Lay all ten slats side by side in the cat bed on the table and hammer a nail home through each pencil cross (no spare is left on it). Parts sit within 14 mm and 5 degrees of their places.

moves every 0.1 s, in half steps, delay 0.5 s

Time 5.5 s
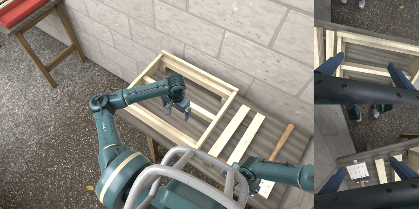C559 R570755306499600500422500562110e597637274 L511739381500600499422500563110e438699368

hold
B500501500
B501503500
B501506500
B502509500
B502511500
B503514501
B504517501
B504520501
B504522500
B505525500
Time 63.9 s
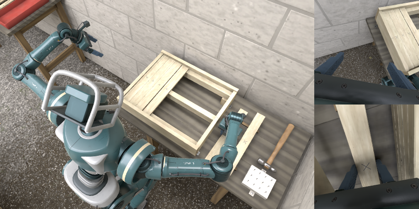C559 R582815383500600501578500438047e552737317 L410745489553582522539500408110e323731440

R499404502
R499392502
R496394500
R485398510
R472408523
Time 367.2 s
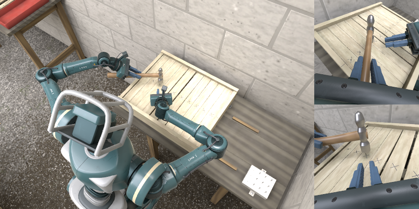C559 R493777439496549587600500505016e551741341 L467764456580560497496500400020e351736435

L491496499500500496500
L514440497502500473500
L513460498501502472500
L512472500498502476500
L516448500500500477500
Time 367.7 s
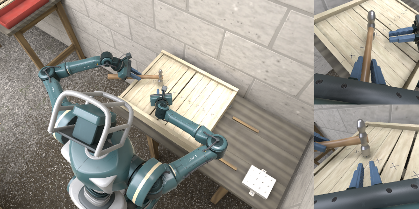C559 R493778439496549587600500505016e551741341 L463776456567575497497499400020e354737437

L539392498501498472500
L549372497501500472500
L494534499501500522500
L425710504500500570500e508510502
L432668503500500547500
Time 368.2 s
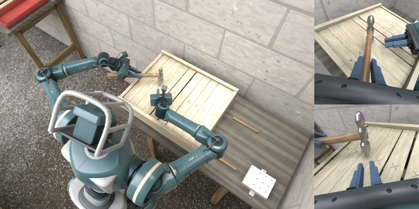C559 R493777439496549587600500505016e551741341 L467764456580559497496500400020e351737435

L487506499499500490500
L518440494500500469500
L523444497499500471500
L510460499500500481500
L499462502500500484500
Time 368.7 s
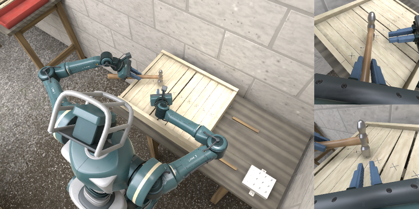C559 R493777439496549587600500505016e551741341 L463776456568573498497500400020e353737436

L496478500
L497490501
hold
hold
L539420498500500481500
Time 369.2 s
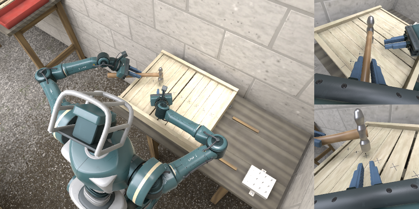C559 R493777438496549587600500505016e551741341 L466764456581559497497500400020e350736434

L560378497499500474500
L505524499501500522500
L430708504500500573500e510506506
L437662504499500551500e497504498
L492498498500500496500e492502493
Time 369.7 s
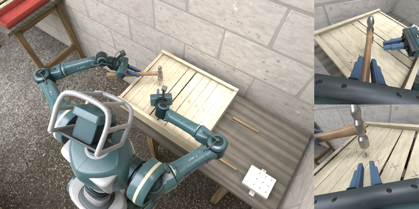C559 R493777439496549587600500505016e551741341 L468758456583555497497500400020e351736435

L515440495501500472500e489500491
L513462498500500469500
L509470501498502476500
L516446500499500478500
L540390499501500472500
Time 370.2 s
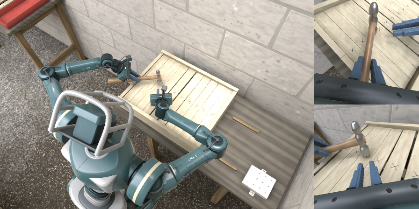C559 R493777439496549587600500505016e551741341 L464772456570572498497500400020e353736437

L550372498501500472500
L494530499502500520500
L426708502501498571500e503508502
L435664503499500551500e499508497
L491500499500502496500
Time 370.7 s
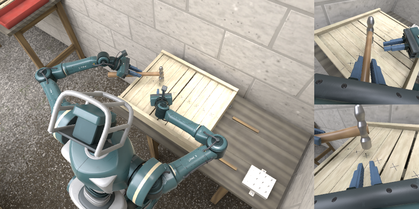C559 R493777439496549587600500505016e551741341 L469757456584555497497500400020e352736436

L514444497501500472500
L513462498499500471500
L510470499498500476500
L517446499500500477500
L542390497499500471500
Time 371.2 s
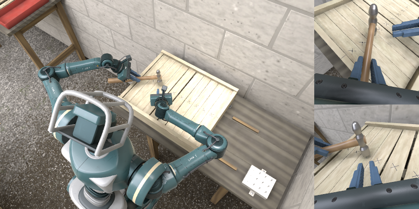C559 R493777439496549587600500505016e551741341 L464772456570571498497500400020e353736436

L552370499501500472500
L493530500501500522500
L423706503501500571500e502506501
L435662503499500551500e499506497
L492502498500500496500
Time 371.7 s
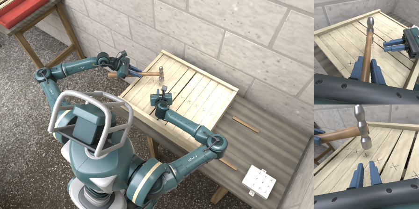C559 R493777439496549587600500505016e551741341 L470757456584554497497500400020e352736436

L516446496501502472500
L513464498500502469500
L509470501498500476500
L516446500499500478500
L542388497499500471500
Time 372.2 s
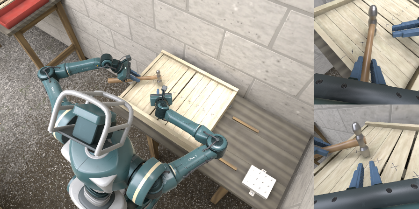C559 R493777439496549587600500505016e551741341 L464772456571570498497500400020e353736436

L553366497501500472500
L494528499501500522500
L425706501501500571500e502508501
L430672504500498547500
L486512501500500488500
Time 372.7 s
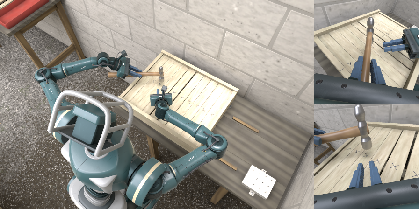C559 R493777439496549587600500505016e551741341 L470757456585553497496500400019e352736435

L516442496500502469500
L520448498499500474500
L510460499500500481500
L498466499500500484500
L494478499
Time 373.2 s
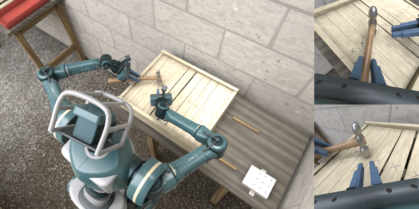C559 R493777439496549587600500505016e551741341 L464773456574567498497500400020e351736435

L497490501
L500496500499500497500
hold
hold
L540418499500500481500
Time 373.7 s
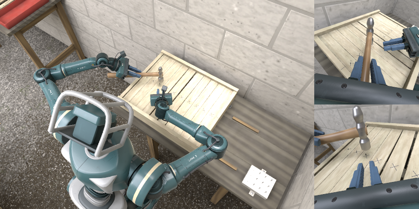C559 R493777438496549587600500505016e551741341 L466763456583556498497500400019e349736433

L564374499500500477500
L507520500500500523500
L428706503500500573500e507506504
L431664502500500549500e494510494
L485508498500500496500e483498490
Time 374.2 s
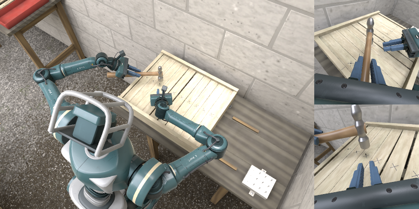C559 R493777439496549587600500505016e551741341 L468758456585553497497500400019e350736435

L511450497499500474500e486498489
L512462500500502469500
L509470501498500476500
L517446499500500477500
L544386496501500472500
